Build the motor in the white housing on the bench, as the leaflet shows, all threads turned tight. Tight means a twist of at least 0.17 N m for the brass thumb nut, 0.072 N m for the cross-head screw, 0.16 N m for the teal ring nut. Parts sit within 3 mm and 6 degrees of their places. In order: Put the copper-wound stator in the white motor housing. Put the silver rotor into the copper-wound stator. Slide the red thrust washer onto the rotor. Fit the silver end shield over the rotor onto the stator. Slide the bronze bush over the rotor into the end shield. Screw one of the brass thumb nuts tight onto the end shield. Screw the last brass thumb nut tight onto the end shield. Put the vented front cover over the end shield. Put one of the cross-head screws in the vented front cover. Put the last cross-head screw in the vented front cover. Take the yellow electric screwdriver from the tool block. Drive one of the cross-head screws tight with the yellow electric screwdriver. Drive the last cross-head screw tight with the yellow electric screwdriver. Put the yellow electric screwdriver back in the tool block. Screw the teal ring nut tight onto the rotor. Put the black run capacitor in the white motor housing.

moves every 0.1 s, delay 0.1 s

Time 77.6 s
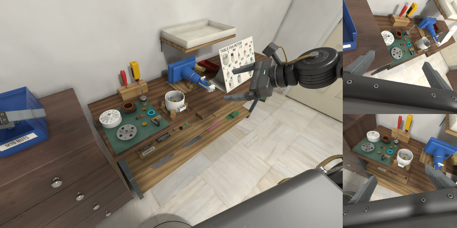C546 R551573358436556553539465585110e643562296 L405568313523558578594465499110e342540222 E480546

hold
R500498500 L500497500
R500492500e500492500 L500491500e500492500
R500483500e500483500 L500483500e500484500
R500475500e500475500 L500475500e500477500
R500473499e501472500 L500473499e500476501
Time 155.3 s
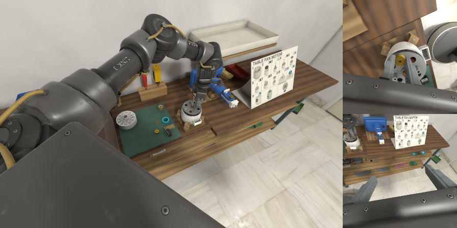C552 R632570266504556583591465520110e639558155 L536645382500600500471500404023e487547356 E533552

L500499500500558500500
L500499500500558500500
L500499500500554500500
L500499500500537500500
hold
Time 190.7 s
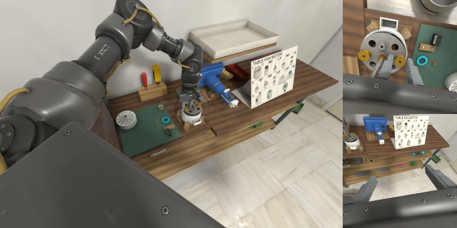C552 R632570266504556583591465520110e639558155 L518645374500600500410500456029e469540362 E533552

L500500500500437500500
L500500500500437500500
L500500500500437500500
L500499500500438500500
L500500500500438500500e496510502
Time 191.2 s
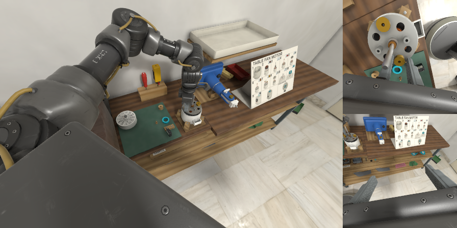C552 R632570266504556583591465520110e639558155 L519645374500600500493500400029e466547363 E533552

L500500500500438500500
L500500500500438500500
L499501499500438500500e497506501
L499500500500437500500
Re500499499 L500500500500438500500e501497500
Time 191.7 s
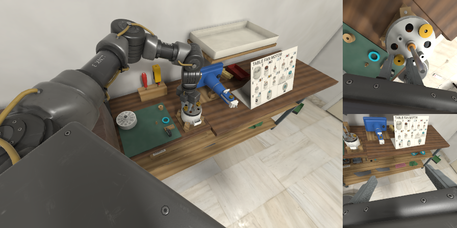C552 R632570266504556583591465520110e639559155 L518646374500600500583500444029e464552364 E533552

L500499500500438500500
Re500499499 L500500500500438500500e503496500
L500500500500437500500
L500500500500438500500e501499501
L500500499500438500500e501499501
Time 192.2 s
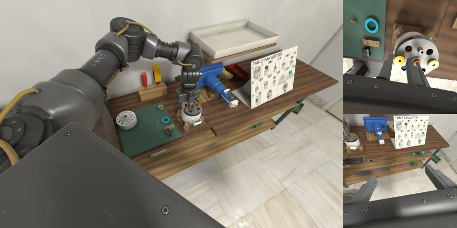C552 R632570266504556583591465520110e639558155 L518645374500600500590500543029e464552364 E533552

L500500500500438500500e501498500
Re500499500 L500499500500438500500e501499500
L500500500500437500500e501501501
L500500500500437500500e501500500
L500500500499437500500e501499500
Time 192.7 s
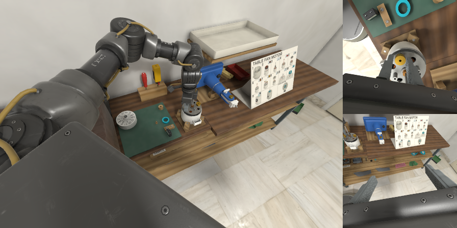C552 R632570266504556583591465520110e639558155 L518645374500600501508499600029e464552364 E533552

L500500500499438500500e500499499
L500500500500450500500
L500500500500473500500
L499499500500491500500
L499500500
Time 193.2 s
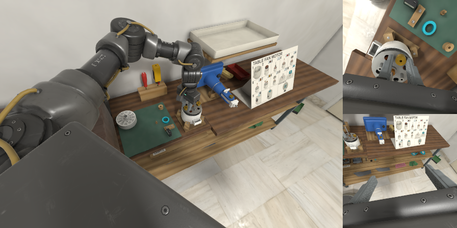C552 R632570266504556583591465520110e639558155 L519645374500600500430500571029e464552364 E533552

L499500500500500500471
L500500500
hold
hold
hold
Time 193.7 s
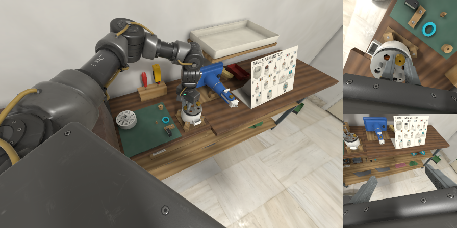C552 R632570266504556583591465520110e639558155 L518645374500600500429500570022e464552364 E533552

hold
L501500499500513500500
L501500499500535500500
L501500499500554500500e504488500
L501500499500561500500
L500500499500563500500
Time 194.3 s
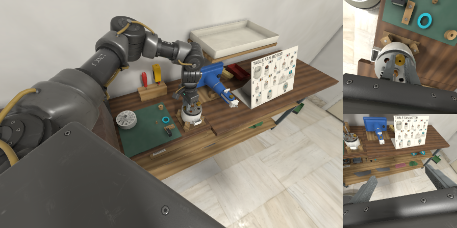C552 R632570266504556583591465520110e639558155 L518645374500600500460500592021e465550364 E533552

L500500499500563500500e506486498
L500500499500563500500
L501500499500563500500
L501500499500563500500
L501500499500562500500
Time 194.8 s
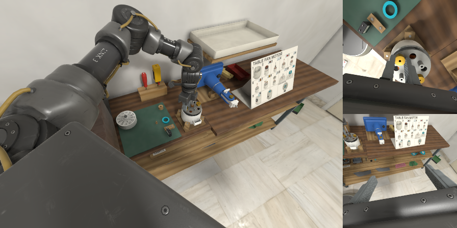C552 R632570266504556583591465520110e639558155 L518645374500600500551500586021e467544363 E533552

L501500499500563500500e502493499
L501500500500562500500e500500500
L501500500500562500500e500501500
L501500500500562500500e500500500
L501500500500563500500e498502501
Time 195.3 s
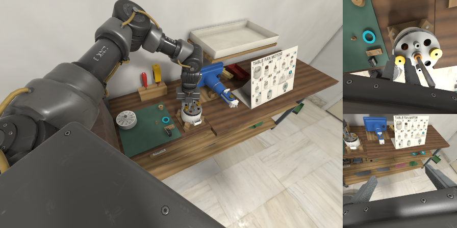C552 R632570266504556583591465520110e639558155 L518645374500600500599500489021e468542362 E533552

L501500499500563500500
L501500499500562500500e500500500
L501500499500562500500
L501500499500563500500e500502500
L501500499500562500500e501503500
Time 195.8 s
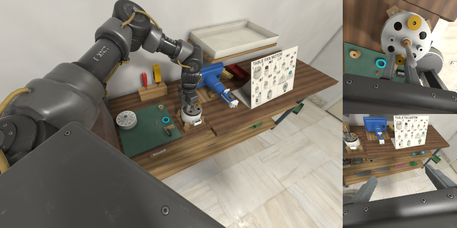C552 R632570266504556583591465520110e639558155 L518645374500600500540500408021e468541362 E533552

L501500499500562500500e498504501
L501500499499562500500
L501500499499563500500e500500500
L501500499500563500500
L501500499500563500500
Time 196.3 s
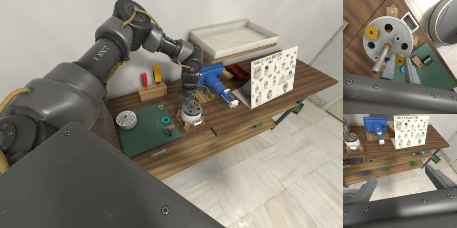C552 R632570266504556583591465520110e639558155 L518645374500600500441500419021e469541362 E533552

L501500499500563500500
L501500499500550500500
L501500499500527500500
L501500499499509500500
hold
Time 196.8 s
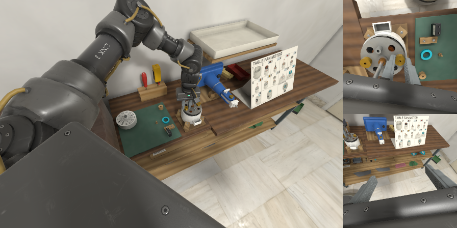C552 R632570266504556583591465520110e639558155 L518645374500600500400500492021e471538361 E533552

hold
L501500499500499500510
L501500499500499500508
hold
hold
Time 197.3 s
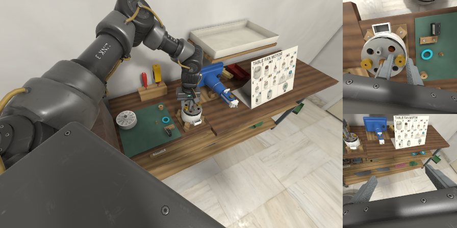C552 R632570266504556583591465520110e639558155 L519645374500600500400500493029e471538361 E533552

L499500501500496500500
L499500501500477500500
L499500500500455500500
L500500499500441500500
L500500500500439500500
